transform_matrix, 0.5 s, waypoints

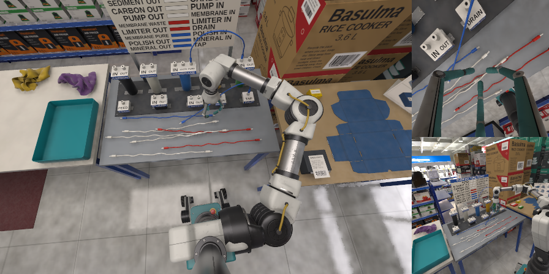R 611 -113 907, 0 0 -100, -95 -30 0, 33, tips 0 -23 200, 20 11 200, -20 12 199. Base. Camera 160 -20 1736, 35 -5 -93, -16 -99 -1
matrix: 0.304 -0.953 -0.001 0.611 -0.953 -0.304 0.000 -0.113 -0.001 0.001 -1.000 0.907; gripper: 0.033; thumb: 0.000 -0.023 0.200; index: 0.020 0.011 0.200; middle: -0.020 0.012 0.199
base: 0.000 0.000 0.000

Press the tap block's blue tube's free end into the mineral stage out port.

matrix: 0.304 -0.953 -0.001 0.611 -0.953 -0.304 0.001 -0.113 -0.002 0.000 -1.000 0.908
base: -0.009 0.134 -0.002
